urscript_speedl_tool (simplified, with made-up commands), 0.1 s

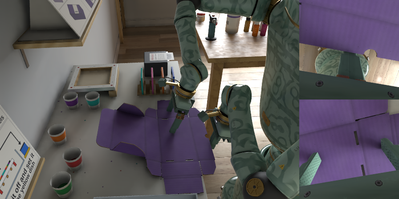R 56 639 727, -35 94 -1, -3 0 100, 110. L 187 666 616, -25 97 0, -1 0 100, 0. Base. Camera 1456, -2 60 80, 100 4 0

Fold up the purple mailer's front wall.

right: speedl(in_tool([0.000, 0.000, 0.000, 0.00, 0.00, 0.00]), a=5)
right: rq_move(0)
left: speedl(in_tool([0.011, -0.005, -0.032, 0.00, 0.00, 0.00]), a=5)
left: rq_move(255)
set_base([0.000, 0.000, 0.00])
